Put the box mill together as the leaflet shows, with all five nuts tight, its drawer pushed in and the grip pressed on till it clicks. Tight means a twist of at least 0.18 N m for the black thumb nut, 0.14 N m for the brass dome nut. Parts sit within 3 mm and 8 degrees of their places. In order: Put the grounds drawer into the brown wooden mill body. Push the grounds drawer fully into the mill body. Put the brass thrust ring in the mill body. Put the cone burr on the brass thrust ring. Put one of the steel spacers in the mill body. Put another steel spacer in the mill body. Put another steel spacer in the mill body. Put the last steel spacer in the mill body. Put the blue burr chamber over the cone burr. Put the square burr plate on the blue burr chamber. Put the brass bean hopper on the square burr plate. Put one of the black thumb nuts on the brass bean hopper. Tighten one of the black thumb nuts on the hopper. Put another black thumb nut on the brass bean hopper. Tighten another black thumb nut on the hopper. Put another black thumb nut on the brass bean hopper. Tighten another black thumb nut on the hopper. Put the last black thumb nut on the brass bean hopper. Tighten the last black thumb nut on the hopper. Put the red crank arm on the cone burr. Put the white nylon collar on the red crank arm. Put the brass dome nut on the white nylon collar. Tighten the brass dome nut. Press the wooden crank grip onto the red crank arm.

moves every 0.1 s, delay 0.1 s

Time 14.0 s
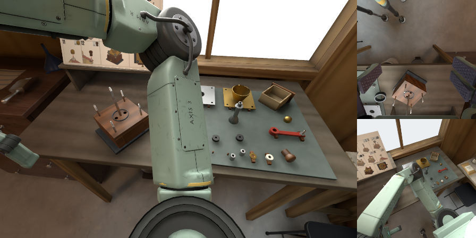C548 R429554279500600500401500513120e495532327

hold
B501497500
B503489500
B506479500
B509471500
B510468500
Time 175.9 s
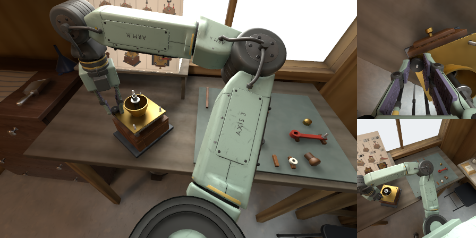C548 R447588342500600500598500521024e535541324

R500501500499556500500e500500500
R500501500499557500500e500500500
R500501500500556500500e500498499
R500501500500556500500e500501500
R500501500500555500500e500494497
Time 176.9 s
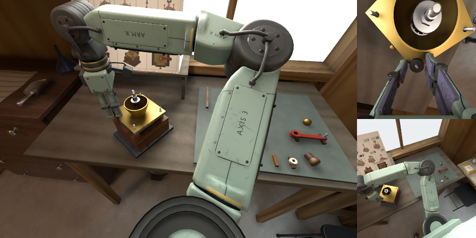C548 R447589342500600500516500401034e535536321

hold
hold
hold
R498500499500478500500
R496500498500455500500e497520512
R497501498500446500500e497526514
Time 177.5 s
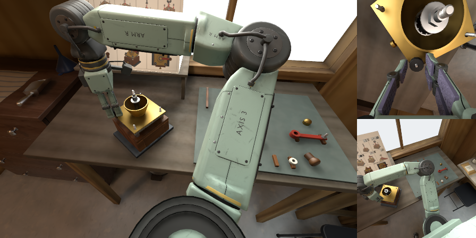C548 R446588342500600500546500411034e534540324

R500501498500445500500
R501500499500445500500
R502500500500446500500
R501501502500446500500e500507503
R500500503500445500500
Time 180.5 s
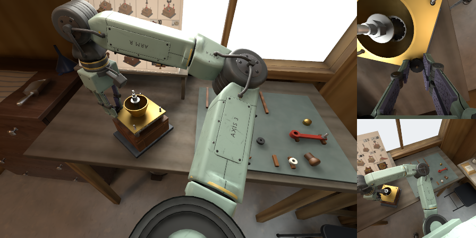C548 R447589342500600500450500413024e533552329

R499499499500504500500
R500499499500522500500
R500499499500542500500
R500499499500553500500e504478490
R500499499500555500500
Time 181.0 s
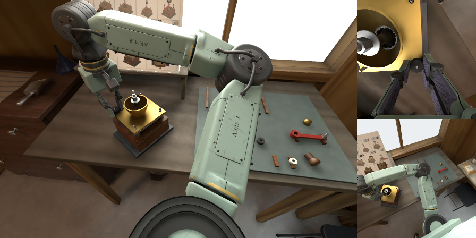C548 R447589342500600500415500448024e534547327

R500500500500556500500
R500500500500556500500e501490495
R500500500500555500500e500494497
R500500500500555500500e500500500
R500500500500556500500e500501500
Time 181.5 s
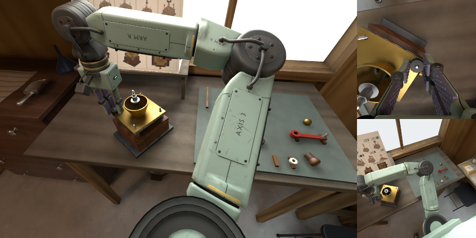C548 R447589342500600500410500544024e535541324

R500500500500556500500e499503502
R500500500500556500500e500499500
R500500500500556500500e500500500
R500500500500555500500e499498499
R500500500500555500500e499500500
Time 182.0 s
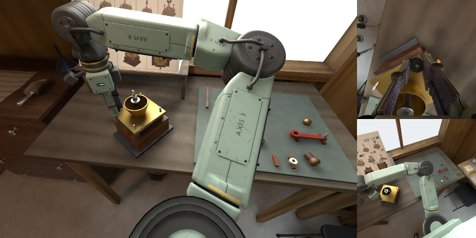C548 R447589342500600500490500599024e535541324

R500500500500555500500e499503502
R500500500500555500500e499501501
R500500500500556500500e500500500
R500500500500556500500e500498499
R500500499499556500500e500500500
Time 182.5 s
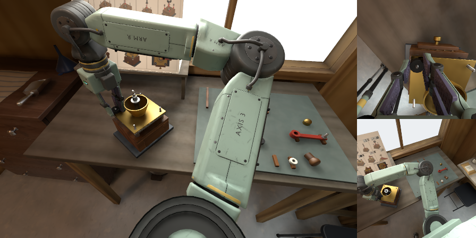C548 R447589342500600501577500563024e535541324

R501499499499556500500e500498499
R500499498500556500500e500500500
R500499498500556500500e500498499
R500499498499556500500e499503502
R499499499499554500500e499499500
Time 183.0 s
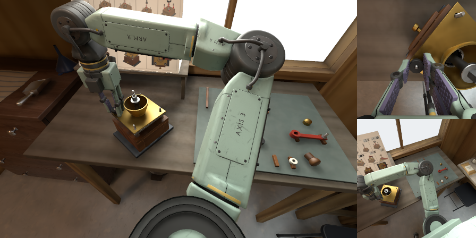C548 R447589342500600501595500469025e535541324

R500499499499535500500
hold
R500499498500503500500
hold
R499499498500503500500
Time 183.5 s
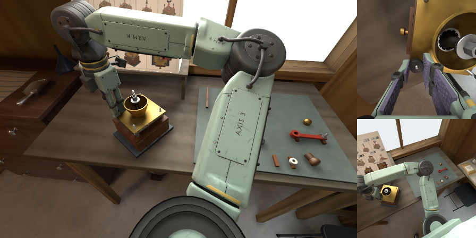C548 R447589342500600500581500442024e535540323

R499499498500515500500e500504502
R499499498499528501500e500507503
R499499498499535501500
R499499499500537500500
R500499499500537500500e500486493
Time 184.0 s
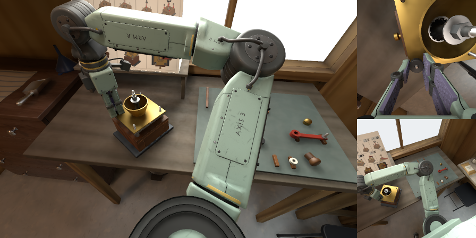C548 R447589342500600500547500412024e534539323

R500499499500535500500e501495497
R500499499500523500500
R499499499500509500510
R499499499500502501510
hold
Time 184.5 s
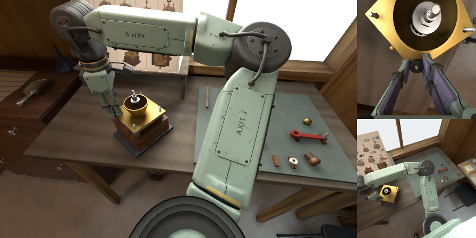C548 R447589342500600500516500401024e535537322

hold
hold
hold
hold
hold
R501486499500499500500
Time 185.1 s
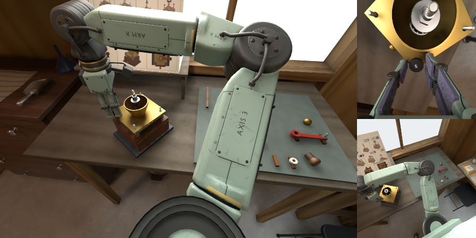C548 R447588342500600500516500401034e535537322

R502471497500497500508
R508463490500491500500e504492494
R516467482500484500500
R526475474499475500500
R533483469500469499500
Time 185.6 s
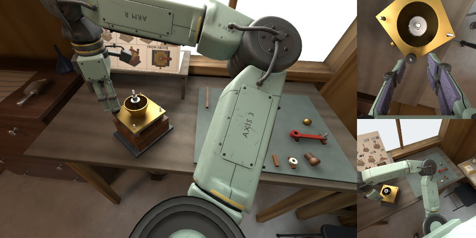C548 R452574336499600501532501405042e540535318

R537492472500467499500
R541498478499466499500
R544505486499465499500e536520484
R546511492499465499500e541512472
R549516497499465499500e544508462
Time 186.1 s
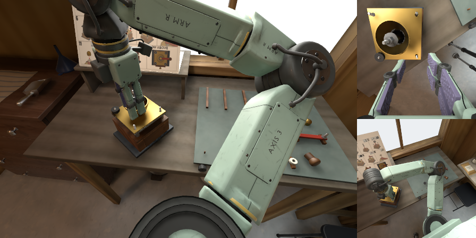C548 R472572325500600501581501441042e558543309

R550518500499466500500e542508458
R550519502500467500500e538509456
R550518502500467499500e534509455
R551519502500465499500e530508452
R549519502500465499500e526507451
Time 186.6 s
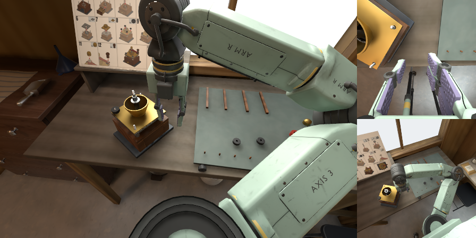C548 R499582325500600500600500498042e578549286

R549519502500466500500e521505451
R550519502500466500500e517503450
R550518502500466499500e512500453
R551518502500465499500e509502456
R550518502501465499500e507505461
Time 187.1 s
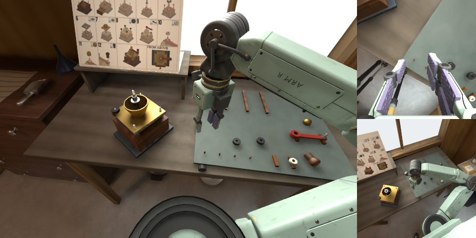C548 R525592326500600500583501556042e587551261

R550519502501466500500e506511467
R545520502500469500500e504509473
R541522502500472499500e503509477
R527524501500481499500e503511486
R514525501501490499500e503513493
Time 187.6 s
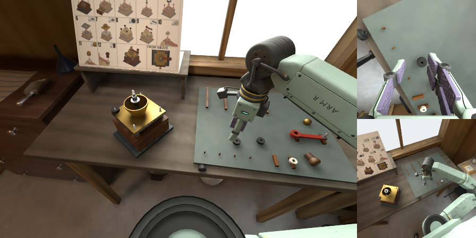C548 R548603327500600500541501591042e589557247

R504516501501496499500
hold
R499500500500500500500
hold
R500501500
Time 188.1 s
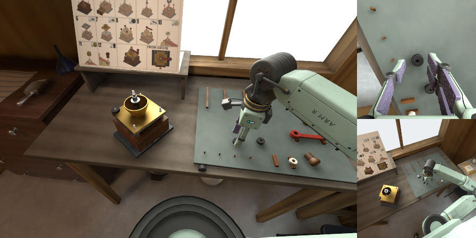C548 R550608327500600500535500594042e590559247

R500505500
R500510501
R500513501
R500513500
R500508500
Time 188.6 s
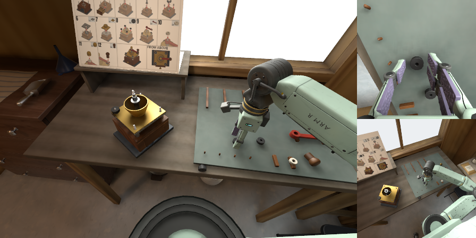C548 R550613328500600500536500593042e590561247

hold
hold
hold
R500500500500500500460
R500500500500500500460
R500500500500500500460
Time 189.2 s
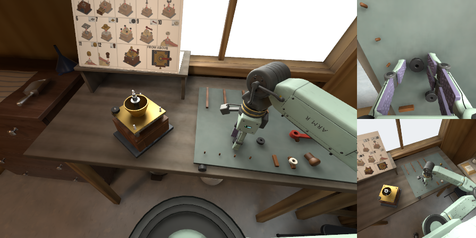C548 R550614328500600500536500593035e590562247

hold
hold
hold
hold
hold
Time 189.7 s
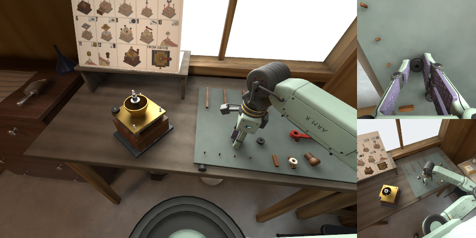C548 R550614328500600500536500593024e590562247

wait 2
R490490499500490500500
R479480499500479500500
R471478499500472500500
R468483499500469500500
R465485499500466500500
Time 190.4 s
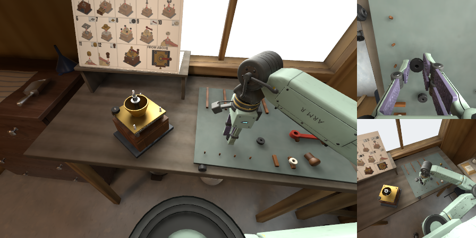C548 R539606327500600500500500600024e590559253

R465485499499465500500e494482522
R466485498499467500500e492479521
R466485498500467501500e493489524
R465485499500466501500
R465485499500466501500
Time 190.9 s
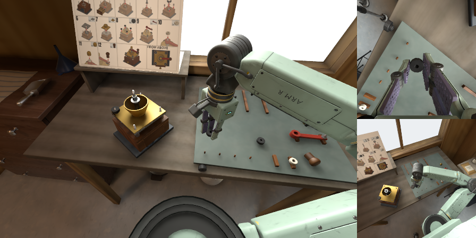C548 R521598326500600500441500581024e586553266

R465485499499466500500
R466485499499466500500e488488529
R465485499500466500500e485480525
R465485498500467501500e484486527
R465485499500466501500e483495533
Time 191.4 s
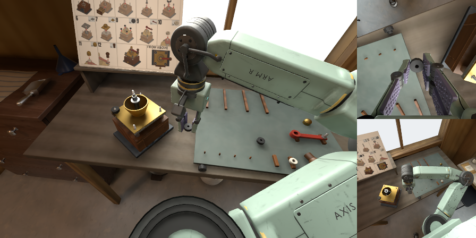C548 R502590326500600500405500531024e579547283

R466486499500467501500
R466485499500467500500
R465485498500466500500
R466485499500466500500
R466485499500467500500
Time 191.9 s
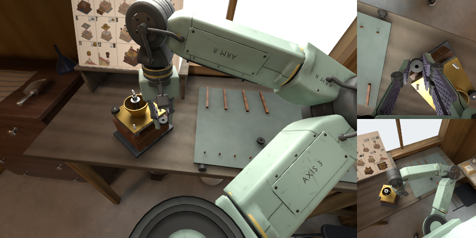C548 R483581325500600500407500464024e567547302

R466485499500467500500e469497532
R465487498500467500500e468497530
R469492498500470500500e471500526
R476499499500477501500e478503519
R486508500500486501500e491500507
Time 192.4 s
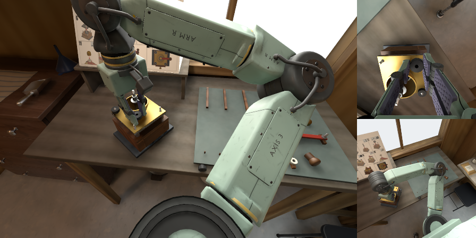C548 R467577324500600500436500423024e552546316

R493515500500493500500e500493497
R498511500e503494495
Re503498497
R500500500500500501500
hold
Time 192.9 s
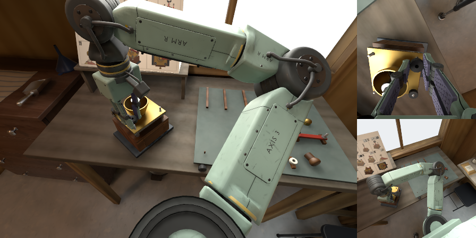C548 R466581324500600500439500421024e552545315

R500501500
R500503500
R500506499
R500507499
R500507500
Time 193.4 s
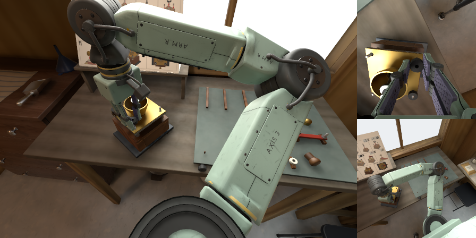C548 R466583324500600500439500421024e553546315

R499507500
R500507500
R500504500
hold
hold
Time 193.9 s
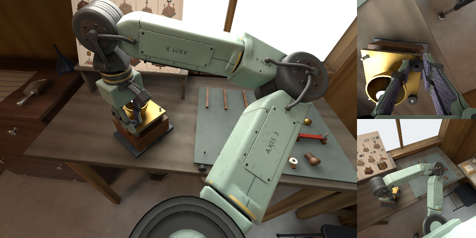C548 R466585324500600500439500421024e553547316

R500502500
R500505500
R500506500
R500505500500504500500
R500503500500523500500
R500501500500543500500e504474484
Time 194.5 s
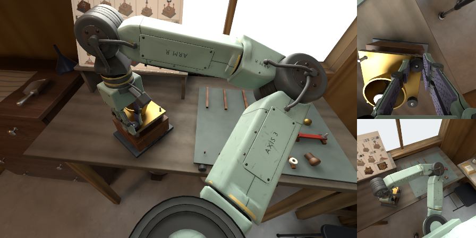C548 R466587324500600500435500424024e554546315

R501501500500555500500e504479486
R501501500500557500500e502490493
R501501500500556500500e501498498
R501501500500556500500e500498498
R501501500500556500500e500498498
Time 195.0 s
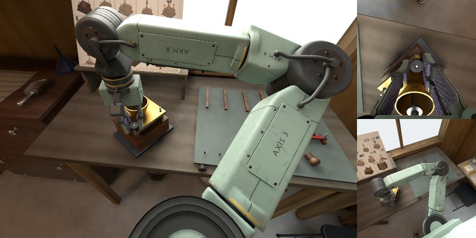C548 R466588324500600500402500521024e555540311

R501501500500557500500e501499499
R501501500500558500500e500503502
R501501500500557500500e500505502
R501501500500556500500e501502500
R501501500500557500500e501500499
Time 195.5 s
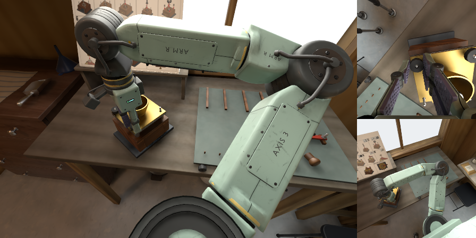C548 R466587324500600500467500594024e555540311

R502501500500558500500e501499499
R502501500500557500500e501500499
R502501499499557500500e500499499
R501501499499556499500e500501501
R501501499499558499500e499502502
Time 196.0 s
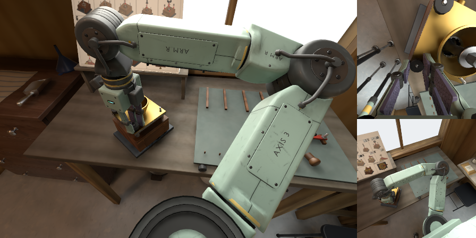C548 R466588324499600500556500583024e555540311

R501501499499558499500e500503502
R501501499499557500500e500502501
R501501499499555500500e500504502
R501501499499556500500e500499499
R501501499499557500500e500498498
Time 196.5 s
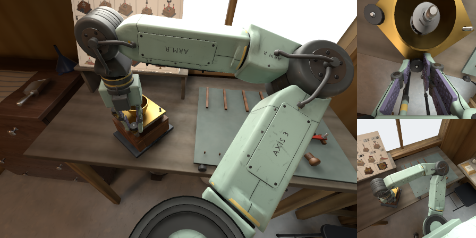C548 R466588324500600500599500484024e555540311

R501501499499556500500e500502501
R501501499499557500500e500504502
R501501499499556500500e500497498
R500501499499553500510e500486491
R500501499500534500500
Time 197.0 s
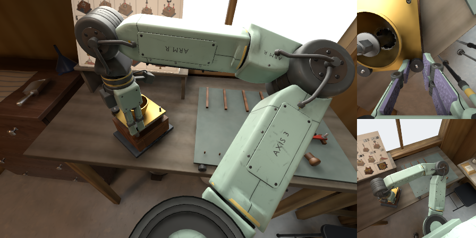C548 R466588324500600500548500412024e555537309

R500501499500513500500
R500501499499502500500
hold
hold
R500500500
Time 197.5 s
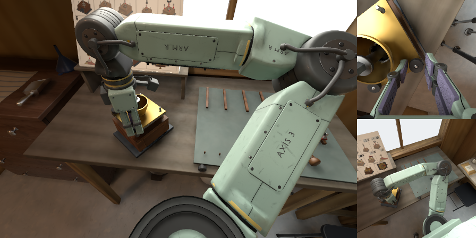C548 R466588324500600500528500404034e555536308

hold
hold
R500500500500478500500
R500500500500456500500e498527518
R500500501500445500500
R500500501500444500500
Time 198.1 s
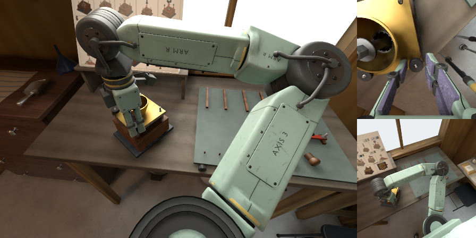C548 R466588324500600499571500430034e554544313

R499500499501444500500e497515510
R500501498501444500500e498508505
R501500497500446500500e500502501
R501500497500446500500e501497497
R501500498500446500500e500499499
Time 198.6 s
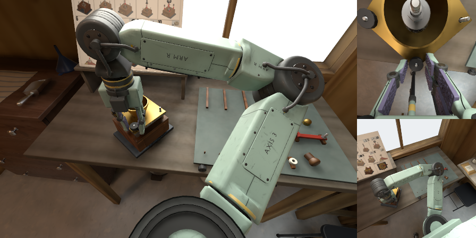C548 R466588323500600500598500522034e554549316

R502500499500444500500e501502500
R502500501500445500500e502499498
R501500502500445500500e502494496
R499499502500445500500e499500501
R498500501500445500500e498501502
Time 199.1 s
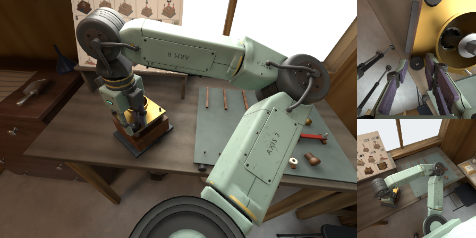C548 R467588324500600500534500594034e554548316

R498500501500445500500e498503503
R498500500500446500500e498501502
R498500499500446500500e499497500
R499500499500445500500e499500501
R500500499500444500500e500502501
